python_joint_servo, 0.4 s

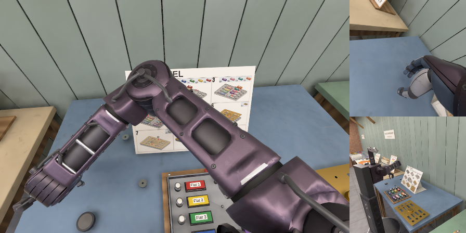R joints 92 -10 -114 102 51 -80 118, 403 169 69, 0 0 -100, 100 9 0, 33, tips 13 16 105, 20 62 105, 5 62 105, -9 34 55, -18 33 50. Torso joints 695. Base. Camera 124 -28 563, 61 -24 -76, -36 -93 0
arm.servo_j([1.611, -0.174, -1.991, 1.781, 0.894, -1.403, 2.061])
arm.gripper.move(0.033)
arm.move_thumb(0.013, 0.016, 0.105)
arm.move_index(0.020, 0.062, 0.105)
arm.move_middle(0.005, 0.062, 0.105)
arm.move_ring(-0.009, 0.034, 0.055)
arm.move_little(-0.018, 0.033, 0.050)
torso.move(0.695)
base.move(0.000, 0.000, 0.000)

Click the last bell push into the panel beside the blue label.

arm.servo_j([1.505, -0.035, -1.912, 1.610, 0.821, -1.339, 1.821])
arm.move_thumb(0.013, 0.017, 0.104)
arm.move_index(0.020, 0.061, 0.106)
arm.move_little(-0.018, 0.033, 0.051)
